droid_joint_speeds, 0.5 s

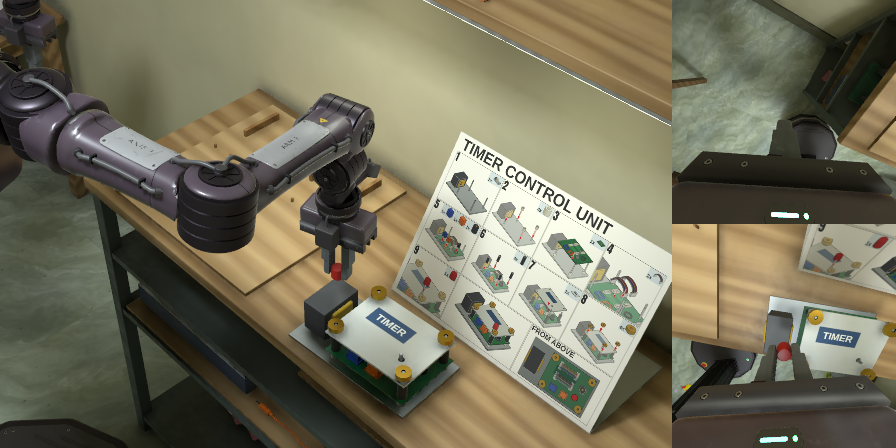R joints 97 102 -107 100 -80 -3 91, 312 -545 137, 0 1 -100, -5 -100 -1, 20. L joints 98 38 -116 80 -70 10 132, 553 248 136, 0 0 -100, 0 -100 0, 0. Torso joints 764. Base. Camera -771 -1091 1307, 67 34 -66, 45 -89 0

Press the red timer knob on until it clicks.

[-0.58, 0.10, 0.39, -0.57, 0.17, 0.27, -0.65, 1.00, 0.00, 0.00, -0.01, 0.00, 0.01, 0.00, 0.00, 1.00, 0.002, 0.000, 0.000, 0.000]
